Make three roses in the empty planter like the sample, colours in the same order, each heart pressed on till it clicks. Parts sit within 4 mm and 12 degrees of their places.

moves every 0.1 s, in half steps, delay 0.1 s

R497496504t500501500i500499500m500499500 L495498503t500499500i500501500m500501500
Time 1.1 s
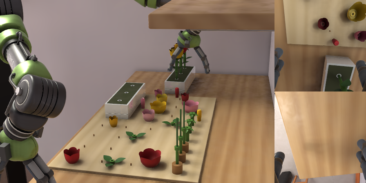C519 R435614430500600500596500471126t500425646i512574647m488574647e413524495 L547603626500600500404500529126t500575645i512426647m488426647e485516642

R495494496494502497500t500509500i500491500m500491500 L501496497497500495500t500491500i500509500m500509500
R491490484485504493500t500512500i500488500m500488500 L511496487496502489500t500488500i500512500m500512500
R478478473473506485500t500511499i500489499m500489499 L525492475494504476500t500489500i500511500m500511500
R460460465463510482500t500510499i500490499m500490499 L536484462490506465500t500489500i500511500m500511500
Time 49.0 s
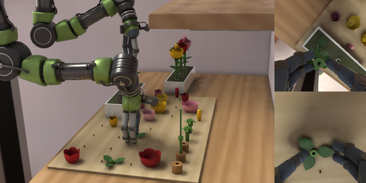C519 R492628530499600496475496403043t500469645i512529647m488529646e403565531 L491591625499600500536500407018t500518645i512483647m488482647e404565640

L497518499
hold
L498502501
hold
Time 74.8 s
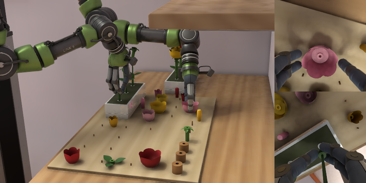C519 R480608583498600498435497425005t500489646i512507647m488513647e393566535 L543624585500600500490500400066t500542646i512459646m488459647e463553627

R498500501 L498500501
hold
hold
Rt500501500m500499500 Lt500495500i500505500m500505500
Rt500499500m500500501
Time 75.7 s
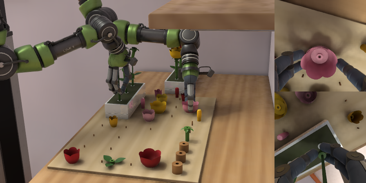C519 R481608584498600498434497425008t500487646i512509647m488515647e393566535 L543625585500600500490500400054t500536646i512464647m488465647e463553627

Rt500485500i500518500m500515500 Lt500498500i500501500m500501500
Rt500486500i500517500 Lt500496499i500502500m500502500
Rm500507500
Li500503499m500504499
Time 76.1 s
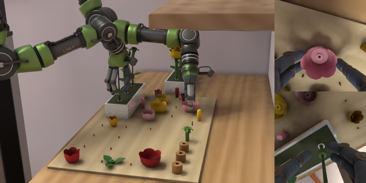C519 R481608584498600498434497425035t500474646i512524647m488528647e393566535 L543625585500600500490500400052t500535646i512466647m488466647e463553627

hold
hold
R497488499 L497488499
R497470499 L496468500
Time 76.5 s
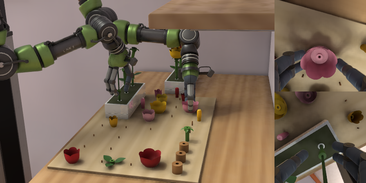C519 R481608584498600498434497425043t500470646i512529647m488530647e393566535 L543625585500600500490500400051t500534646i512466646m488466647e463553627

R497444499 L486444507500496500500
R498416501 L468422520500492500500
R498394501 L446410535500486500500
R498380501 L427404547500482500500
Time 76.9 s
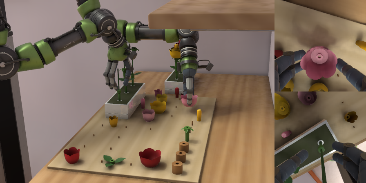C519 R481600583498600498434497425043t500470646i512530647m488530647e394566536 L541617586501600500492500400051t500534646i512466646m488466647e459555628

R496394478500498500500 L416404555500478500500
R494430438500496500500 L408408558501476502500
R493474401498492501500 L406414562501474502500
R493508381498490501500 L403418561501472502500
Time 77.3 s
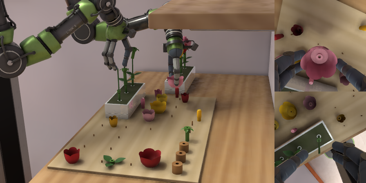C519 R480583580498600498435497424043t500470646i512530647m488530647e399566538 L529601595501600499504499400051t500534646i512466646m488466647e445562633

R492530375498486501500 L399422563501472502500
R492542375500486500500 L399424566501472502500
R491548377500486500500 L396430569501474502500
R493550381500484500500 L394436570501474502500
